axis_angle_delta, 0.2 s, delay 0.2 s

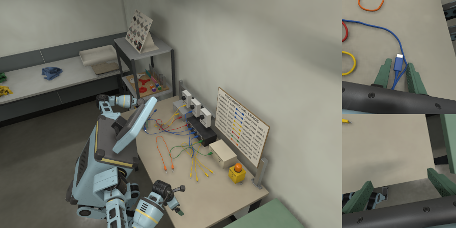R 385 -372 148, 33 9 -94, 26 -97 0, 110. L 296 442 19, 0 -64 -77, -100 -1 1, 31. Base. Camera 270 -1029 1310, 13 77 -63, 98 -20 -4

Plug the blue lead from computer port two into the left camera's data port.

right position: 0.0 0.0 0.0
left position: 0.0 0.0 -0.1; rotation: 0.79 0.61 0.00 0.5; gripper: 0.0
base: 0.0 0.0 0.0
